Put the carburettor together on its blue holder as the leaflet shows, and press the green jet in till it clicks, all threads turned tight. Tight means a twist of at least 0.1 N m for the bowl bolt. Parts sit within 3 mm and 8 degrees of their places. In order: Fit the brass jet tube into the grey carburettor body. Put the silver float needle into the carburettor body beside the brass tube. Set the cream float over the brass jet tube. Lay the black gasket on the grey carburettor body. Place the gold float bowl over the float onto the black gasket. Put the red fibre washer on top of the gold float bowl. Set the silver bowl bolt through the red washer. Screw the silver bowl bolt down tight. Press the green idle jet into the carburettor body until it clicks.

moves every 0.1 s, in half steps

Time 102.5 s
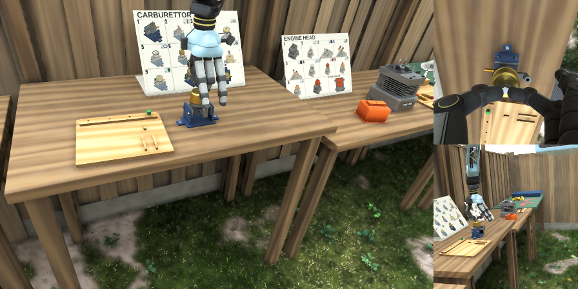C535 R496602460500600500537500407005t500484658i530595676m500513660r470608670e457452386

R500502500498596501500
R500502500498596501500e449536502
R501502502500586500500t500504498m500494497e438542500
R501502502499564498500t500501500m500499500
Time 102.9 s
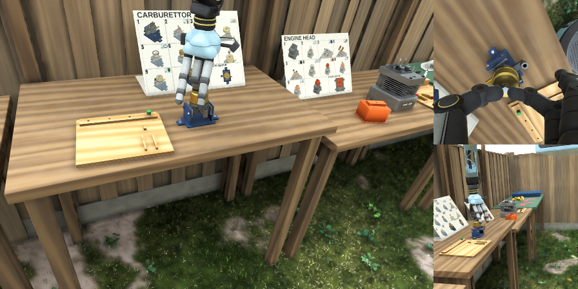C535 R496602460500600500472500404005t500484658i530595676m500513660r470608670e447457386

R501502502500540500500t500499500m500501500
R501502502500518500500
Rt500498500m500501500
Rt500498500m500501500
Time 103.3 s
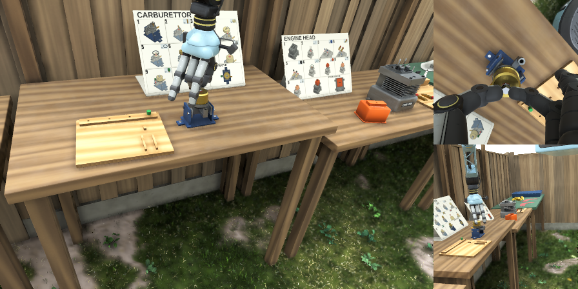C535 R496602461500600500454500411008t500483658i530595676m500514660r470608670e445459386

Rt500495500m500505500
Rt500496500m500505500
Ri500504498r500502499
R499500498500492500500i500516491m500501500r500508494
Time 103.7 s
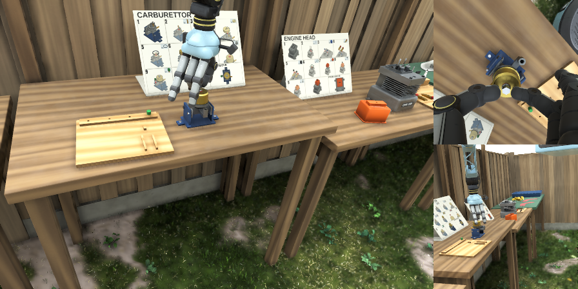C535 R496602461500600500455500411016t500479658i530596676m500519660r470608670e445460386

R500500500500478500500i500517490r500507495
R502500499500456500500i500516490r500512490e522488502
R502500499500428500500i500514490r500510492e554466501
R500500500500410500500i500511492r500509493e561460498
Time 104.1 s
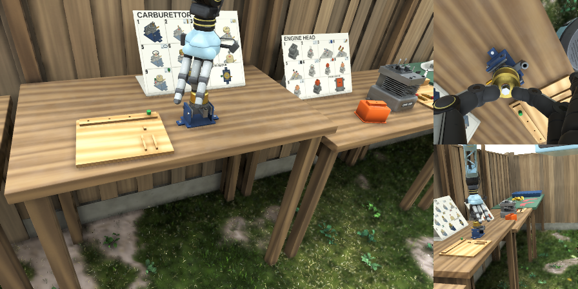C535 R496602460500600499483499401017t500479658i530616664m500519660r470616665e450456386

R500498500500404500500i500508494r500509492
R498498501500402500500r500505496
R497500499500402500500r500503497
R500500500500404500500i500501499r500502498
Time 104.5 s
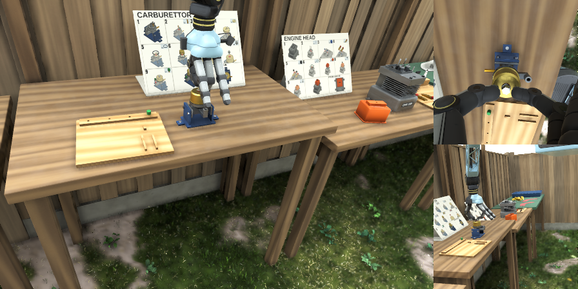C535 R495602461500600499551499414017t500479658i530623658m500519660r470623658e458452386

R502500499500404500500
R500498500500402500500
R497500499500400500500i500502498
R500500500500398500500
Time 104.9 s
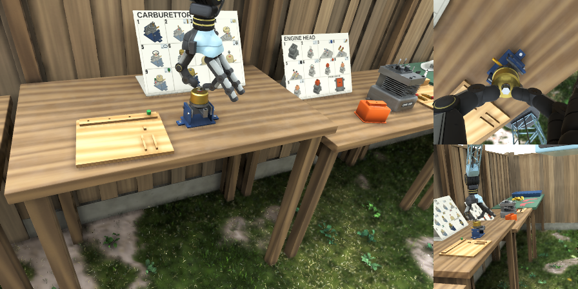C535 R496602461501600500595499467017t500479658i530623659m500519660r470625657e465449386

R500498500501398502500
R502498499501398502500
R501498497500396500500i500503497
R499500498500396500500
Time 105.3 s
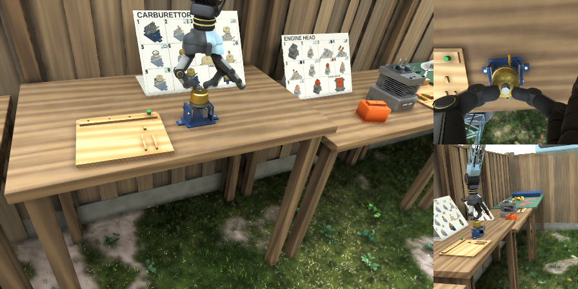C535 R496602460500600500592500540017t500479658i530623659m500519660r470625657e473447384

R498500501500394500500
R500500500500394500500
R500500500500394500500
R502500499500396500500
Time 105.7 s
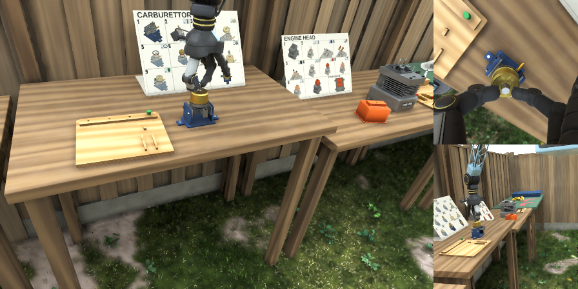C535 R496602461501600500548500588017t500479658i530622659m500519660r470625657e482447383

R499500498500396500500
R499500498500394500500
R500500500500396500500
R500500500500398500500
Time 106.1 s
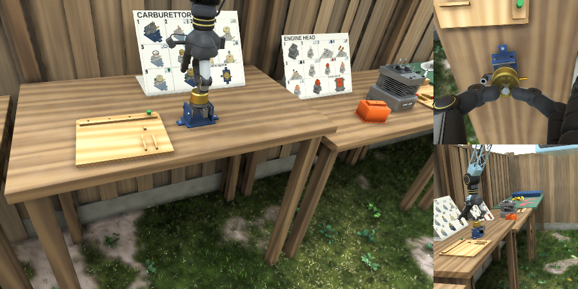C535 R496602461500600500465500594017t500479658i530622659m500519660r470625657e490447381

R500500500500398500500
R500500500500398500500
R500498500500400500500t500502500i500502498m500498500
R500498500500402500500m500497499r500499501e544516488
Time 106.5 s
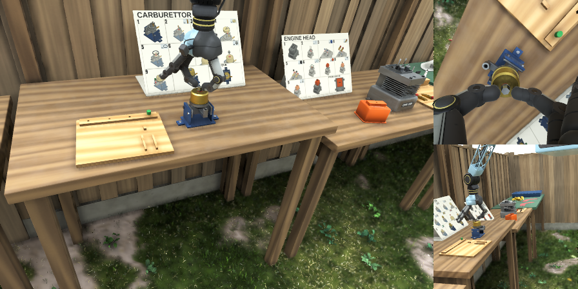C535 R496602461500600500412500547016t500479658i530622659m500519660r470625657e497449379

R500500500500404500500t500501500m500499500r500500501
R502500499500422500500t500503500m500497500
R500500500500444500500t500504500m500496500
R498500501500470500500t500504500m500495500
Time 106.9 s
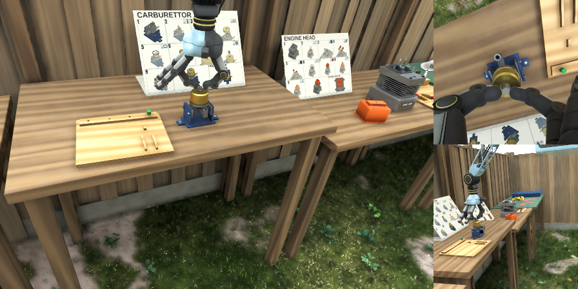C535 R496602460500600500400500496012t500481658i530621660m500516660r470625657e504452377

Rt500504500m500495500
Rt500499500m500500501
Rt500501499i500502498m500496498
Ri500499500m500495497r500498502
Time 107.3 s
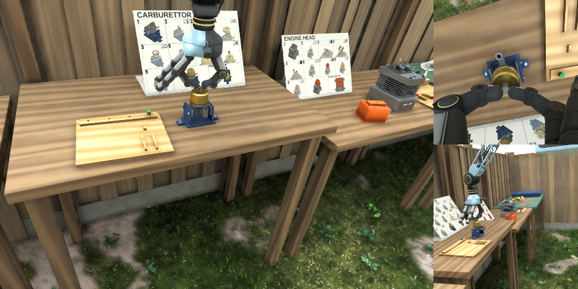C535 R496602461500600500401500487007t500483658i530621661m500514660r470623658e504452377

R500500500500514500500t500503498i500499501r500496503
R500500500500530500500i500499501m500495498r500496504
R500500500500558500500t500502499
R500500500500582500500t500503499i500499500r500495504
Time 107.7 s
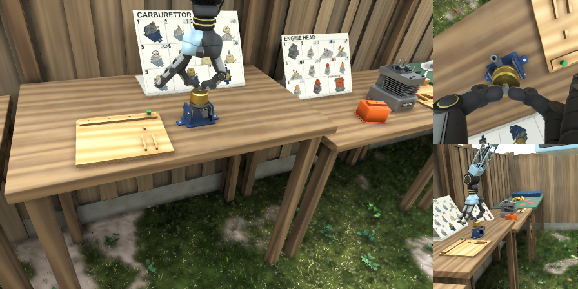C535 R496602461500600500401500517006t500484657i530618663m500513660r470619662e502451377

R500500500500598500500i500498501m500494498r500494504
R502500499500600500500i500497502m500493497r500494504
R499502498500600500500t500504498i500492505m500492496r500494504
R499502498500600500500t500505498i500492505m500491496r500492505
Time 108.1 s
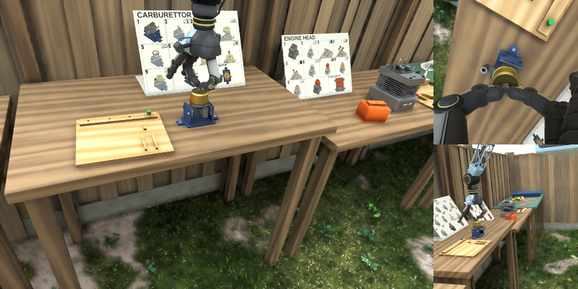C535 R496602461500600500436500577006t500484657i530612667m500513660r470611667e495448380

R499502498500602500500t500505497i500492505m500490495r500492505
R499502498500602500500t500506497i500492505r500492504
R499502498500604500500i500492504m500489494r500493504
R499502498500604500500t500507497i500492505m500488494r500493504
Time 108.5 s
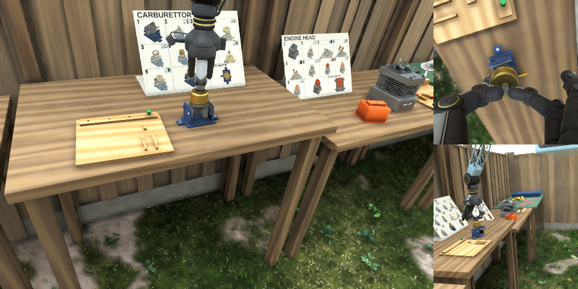C535 R496602461500600500505500600006t500484657i530602672m500513660r470601673e487447382

R499502498500604500500i500493504r500494503
R499502498500606500500
R499502498500606500500i500496502r500497501e466500506
R499502498500604500500
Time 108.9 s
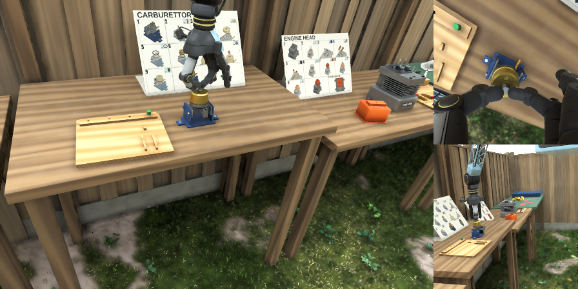C535 R496602461500600500566500576005t500484658i530597676m500513660r470596675e479447384

R499502498500604500500
R499502498500606500500
R500502500500606500500
R500502500500604500500
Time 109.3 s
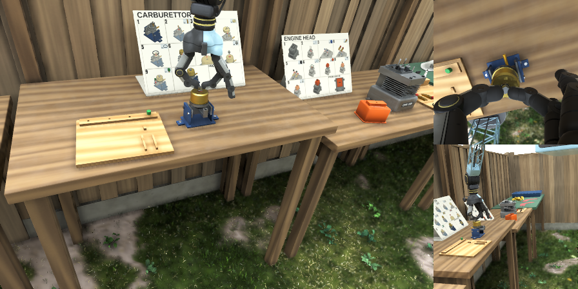C535 R496602461500600500599500510005t500484658i530596676m500513660r470595676e471447385

R500502500500602500500
R498502501500602500500
R498502501498602501500
R500502500498600501500
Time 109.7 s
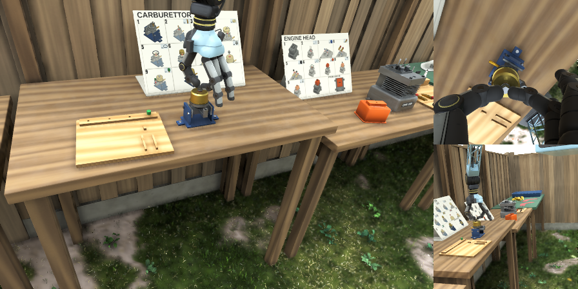C535 R496602460500600500575500434005t500484658i530596676m500513660r470595676e463450386

R500502500500600500500
R500502500499598498500
R500502500500596500500
R500502500500596500500e454526502
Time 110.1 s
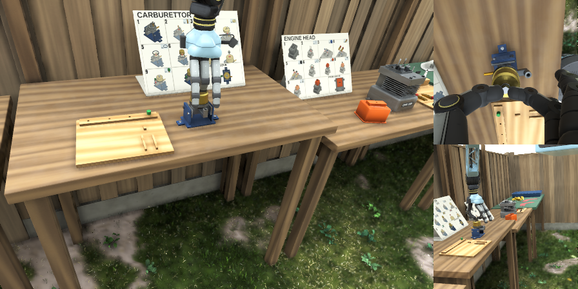C535 R496602460500600500515500401005t500484658i530596676m500513660r470595676e455452386

R502502499500596500500e432544502
R501502502498584501500t500503498m500494497e435548499
R501502502500564500500t500501500m500500501
R501502502500538500500t500499500m500501500
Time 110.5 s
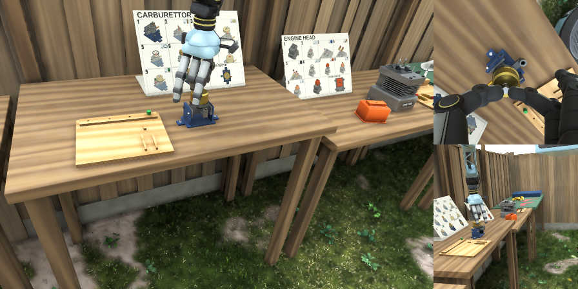C535 R496602460499600500465500406005t500484658i530596676m500513661r470595676e445460386

R502502499499516498500
R500504500t500498500m500501499
Rt500497500m500501500
Rt500495500i500502499m500506500r500502499
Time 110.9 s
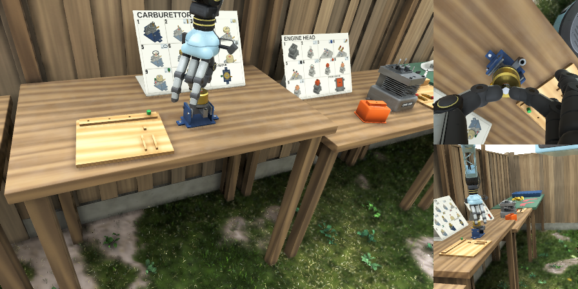C535 R496602461500600500458500409010t500482658i530596676m500515660r470595676e444460386

Ri500515492r500514492
Ri500520488r500520488
R499498498500498500500i500520486m500501500r500520488
R500500500500486500500i500513490m500499500r500512492
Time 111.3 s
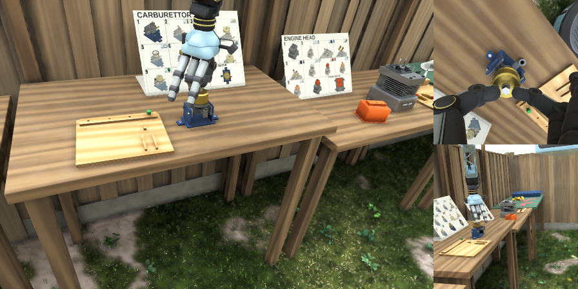C535 R496602460500600500459500409017t500479658i530616664m500520660r470617664e444460386

R500500500500470500500i500510492r500509493
R499502498500444500500r500506495e533478503
R499500498500422500500i500504497r500505496e558460502
R503498501500408500500
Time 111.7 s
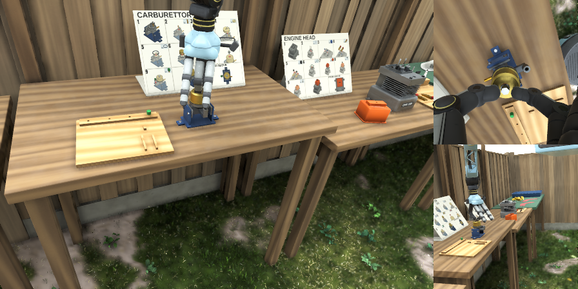C535 R496602460500600500502500400017t500479658i530625657m500519660r470624658e450456386

R501498502500404500500
R496500501500404500500
R497498499500402500500
R501498497500402500500
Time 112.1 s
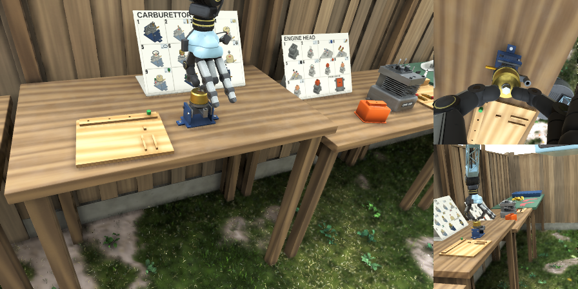C535 R496602460501600500566499425017t500479658i530625657m500519660r470624657e457452386

R502498499500402500500
R498500501500402500500
R498500501500402500500
R500500500500400500500
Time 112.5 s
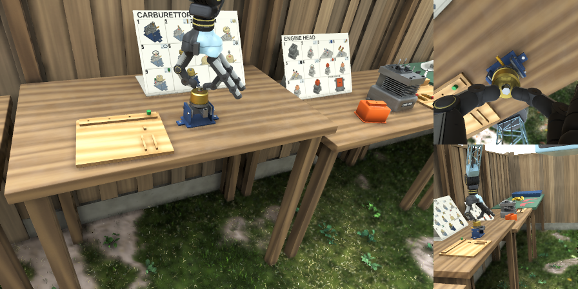C535 R496602461501600500599499486017t500479658i530625657m500519660r470624657e464449386

R502500499500398500500
R500500500500398500500
R500498500500398500500
R499498498500398500500
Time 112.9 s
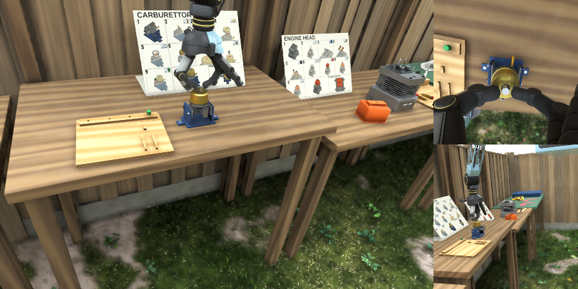C535 R496602461501600500583499556017t500479658i530625657m500519660r470624657e472448385

R499500498498396501500
R499500498498394501500
R502500499500394500500
R500500500501394502500
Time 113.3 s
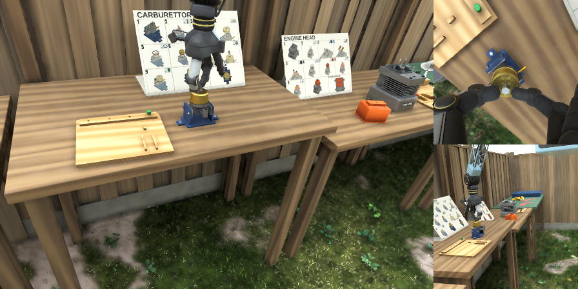C535 R496602461501600500521500598017t500479658i530625657m500519660r470624657e481447383

R500500500500394500500
R500500500500396500500
R499500498500398500500
R499500498500398500500
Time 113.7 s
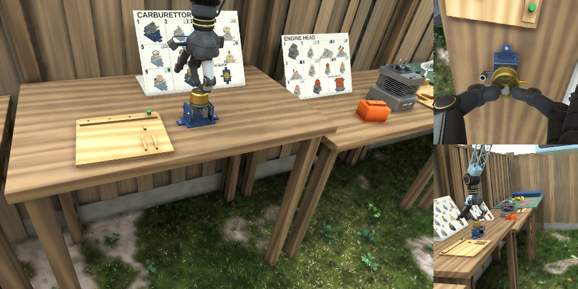C535 R496602460500600500449500586017t500479658i530625657m500519660r470624657e489447381

R502500499500398500500
R500500500500398500500
R500498500500398500500
R500498500500400500500t500503499i500499501m500495498r500499501
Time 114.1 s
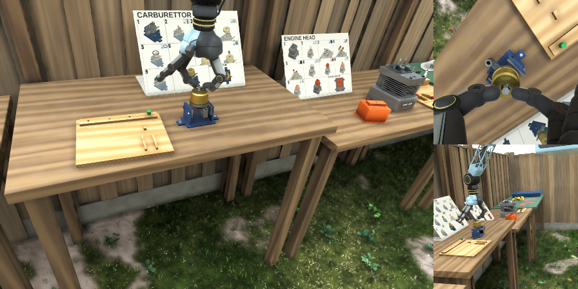C535 R496602460500600500405500530017t500479658i530625657m500519660r470624657e497449379

R500500500500406500500t500502500i500500499m500498500r500500499
R500502500500428500500t500505500m500496500
R498500501500452500500i500501499m500496501r500501499e523512493
R500498500500476500500t500504500m500495500
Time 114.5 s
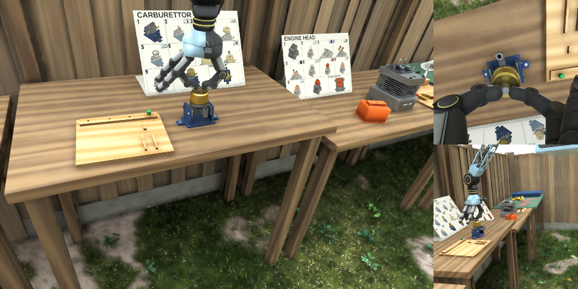C535 R496602461500600500401500483008t500483658i530621660m500514660r470625656e503452377

Rt500501500m500495500
Rt500502498i500502498m500495497r500499501
Ri500500499r500496504
R500502500500504500500t500503499i500499501m500495497r500495505
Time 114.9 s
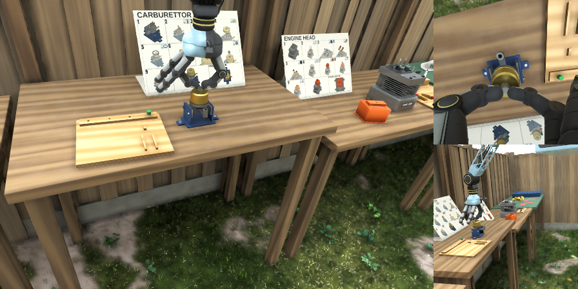C535 R496602460500600500402500482006t500484657i530620661m500513660r470623658e504452377

R502502499500518500500t500503499m500495498r500494505
R500500500500538500500i500501499m500494498r500498502
R500502500500568500500t500504498m500493497r500499501
R500502500500590500500i500498501m500492496r500497502
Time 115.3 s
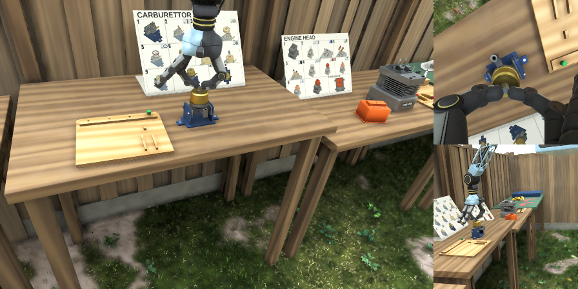C535 R496602461500600500401500517006t500484658i530620661m500513660r470620661e501451378

R502502499500600500500t500505498i500497503m500491496r500498502
R502502499500600500500t500505497i500495504m500491495r500498501
R502502499500600500500i500494504m500490495r500497502
R499502498500602500500t500506497i500497502m500489494
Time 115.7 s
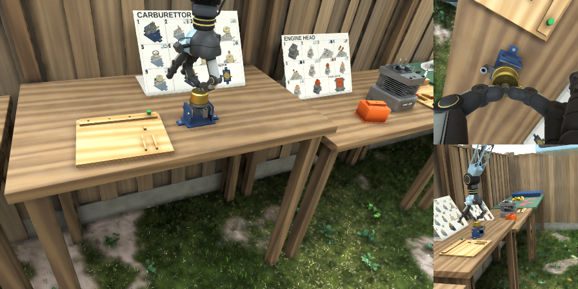C535 R496602461500600500437500578005t500484658i530613666m500513660r470615664e494448380

R499502498500602500500i500497502m500488494r500494504
R499502498500604500500t500507496i500496503
R499502498500606500500i500495503m500487493r500494504
R499502498500606500500
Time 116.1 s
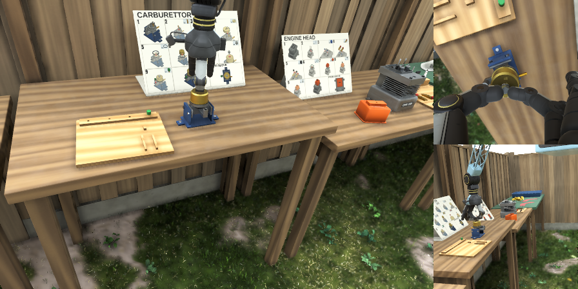C535 R496602461500600500507500600005t500484658i530609669m500513660r470609669e485447382

R499502498500604500500t500508496i500497502m500485492r500496502
R499502498500604500500t500509495i500497502r500497502
R499502498500606500500i500497502m500484491r500497502
R499502498500606500500
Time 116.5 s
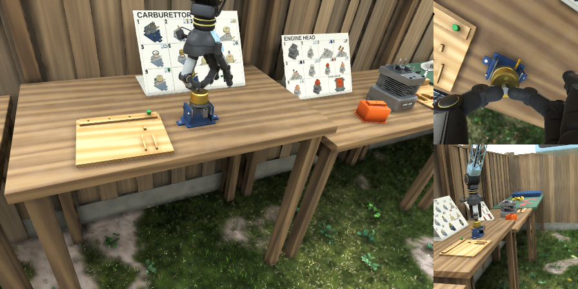C535 R496602461500600500574500568005t500484658i530606671m500513660r470606671e477447384

R499502498500604500500t500510494i500497501m500483490r500497501
R499502498500600500500i500497502m500482489r500497501
R499502498500592500500
R497502499500582500500t500511493i500497501m500481488r500498501
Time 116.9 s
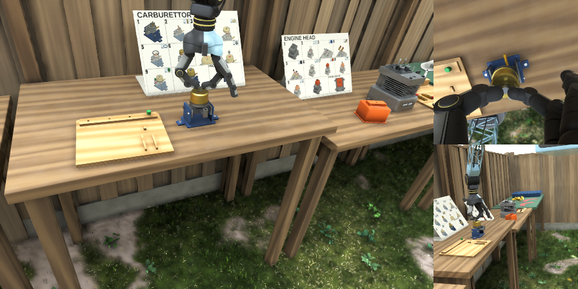C535 R496602461500600500600500505005t500484658i530603673m500513660r470602672e468448385

R498502501500572500500
R498502501498562501500t500512493i500497501m500479487r500497502
R498502501500554500500
R498502501500548500500t500513492i500497502m500478486r500497502
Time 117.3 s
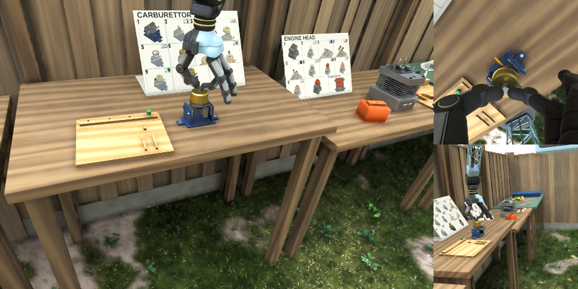C535 R496602460500600500593500462005t500484658i530600674m500513660r470600674e463450386

R498502501500544500500i500497502r500497502
R498502501500542500500t500514491i500497502m500477485r500497502
R500502500500540500500
R498502501500536500500
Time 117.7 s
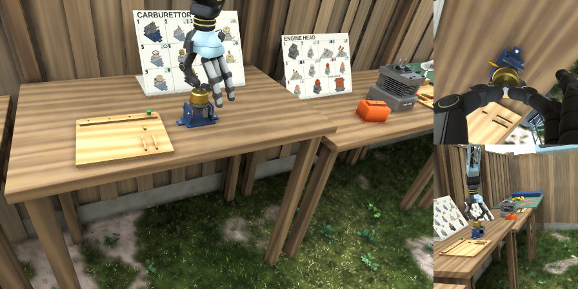C535 R496602460500600500579500439005t500484658i530597676m500513660r470597676e460451386

R498502501500534500500i500498501r500499500
R498502501500534500500
R500502500498534501500
R500502500498532501500r500499500
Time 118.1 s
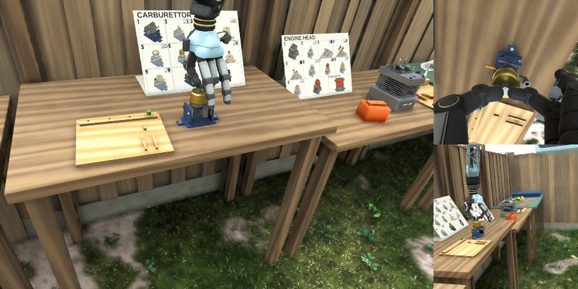C535 R496602460500600500560500420005t500484658i530595676m500513660r470596676e458452386

R500502500499530498500
R498502501499530498500
R498502501500530500500
R500502500500528500500
